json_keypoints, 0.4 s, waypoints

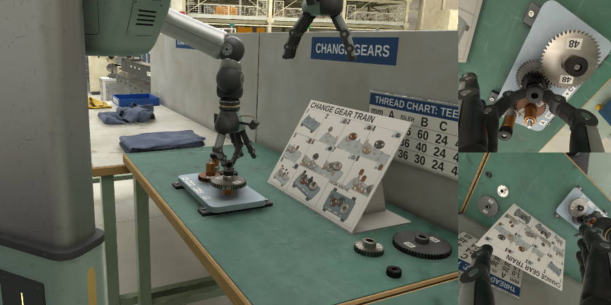R 376 -398 422, 0 0 -100, 0 100 0, 126, tips 0 -75 145, 23 74 147, 0 74 147, -23 74 147. L 444 -137 110, 1 0 -100, -96 27 -1, 22, tips 0 21 144, 23 -89 140, 0 -19 146, -23 -84 143. Base. Camera -683 -658 450, 88 41 -25, 42 -91 2
{"right": {"points": [375.9, -398.8, 541.7, 375.6, -471.5, 421.5, 375.5, -325.4, 421.9], "thumb": [0.0, -75.3, 145.1], "index": [23.0, 73.6, 146.7], "middle": [0.0, 73.6, 146.7], "ring": [-23.0, 73.6, 146.7]}, "left": {"points": [442.5, -137.1, 229.9, 423.7, -131.4, 109.7, 463.7, -142.8, 110.1], "thumb": [0.0, 20.6, 143.9], "index": [23.0, -88.7, 140.3], "middle": [0.0, -18.6, 146.1], "ring": [-23.0, -84.3, 142.9]}, "base": [0.0, 0.0, 0.000]}

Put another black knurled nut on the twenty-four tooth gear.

{"right": {"points": [375.6, -397.8, 542.1, 375.3, -470.5, 421.9, 375.2, -324.4, 422.3]}, "left": {"points": [442.7, -137.5, 229.1, 433.6, -128.7, 109.0, 454.2, -145.6, 109.1], "thumb": [0.0, 0.7, 136.2], "index": [23.0, -88.8, 140.4], "middle": [0.0, 13.4, 130.1], "ring": [-23.0, -88.4, 140.2]}}
